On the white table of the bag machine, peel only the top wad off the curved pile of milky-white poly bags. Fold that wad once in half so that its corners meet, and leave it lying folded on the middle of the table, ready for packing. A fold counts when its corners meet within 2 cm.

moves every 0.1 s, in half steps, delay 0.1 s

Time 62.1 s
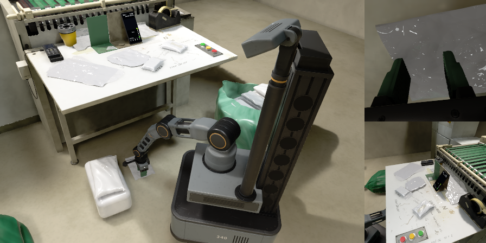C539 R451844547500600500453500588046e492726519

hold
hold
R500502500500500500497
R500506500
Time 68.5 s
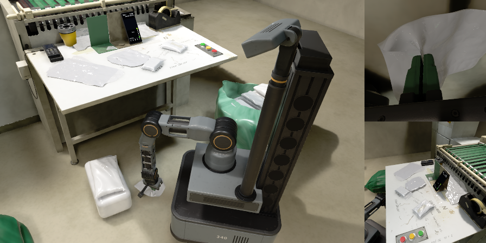C539 R473833510509595528408497539002e476702494

R507492429500482500500
R502486432500484500500
R498480432500490500500
R493474435501496503500
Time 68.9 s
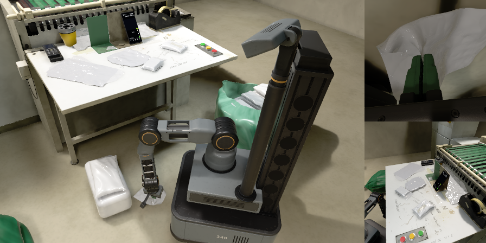C539 R475831493504595530404496527002e474700479

R487466440501502504500
R482458442498506506500
R481456446498508506500
R479454445500508506500
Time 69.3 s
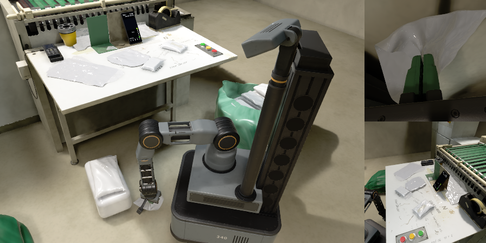C539 R472823480502595530404492528002e476692466

R479452447500508506500
R479450447498510506500
R476442451495518509500
R470432455494526513500
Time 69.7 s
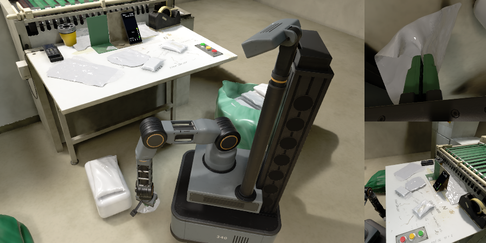C539 R467812469499595530407488536002e479683457

R469428457493532515500
R471428458492532512500
R473424460492532512500
R477424466492532512500
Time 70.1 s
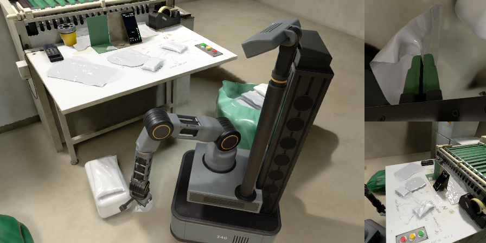C539 R461796459496597525420482557002e485669454

R482420471489526507500
R487418475485518502500
R494416479484512497500
R497416482484512497500
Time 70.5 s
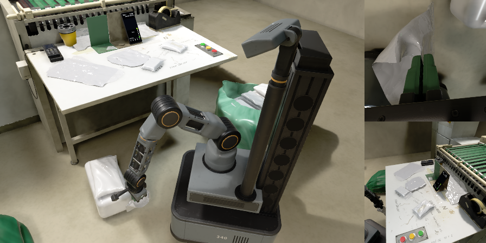C539 R458779453495598518432484571002e492655455

R497414484482512497500
R497412484482512497500
R498414485485510495500
R500418487485510495500
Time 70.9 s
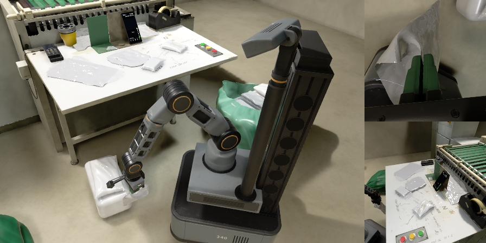C539 R457760450498600506438494578002e502642461

R499448491
R499482497496502499500
hold
hold
